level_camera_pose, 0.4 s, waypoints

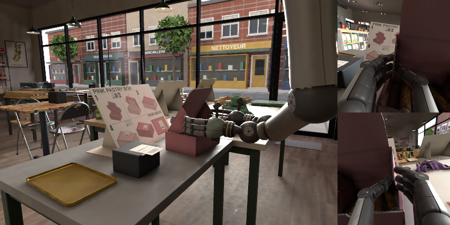R 196 188 997, -81 -4 58, 58 5 81, 4, tips 0 -11 144, 23 10 147, 0 10 147, -23 11 147. L 72 188 857, -89 -5 46, 46 -5 89, 0, tips 0 8 144, 23 -7 146, 0 -6 147, -23 -6 147. Base. Camera 1115, 0 17 99, 100 1 0
R549547499419496558558505581004t500500500i500500500m500500500r500500500 L518547464411495546546495589000t500500500i500500500m500500500r500500500 B500500500

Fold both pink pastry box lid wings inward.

R557530488411503546546500589038t500481500i500518500m500518500r500516499 L518547464411494546546495589000t500478488i500510496m500513494r500514494
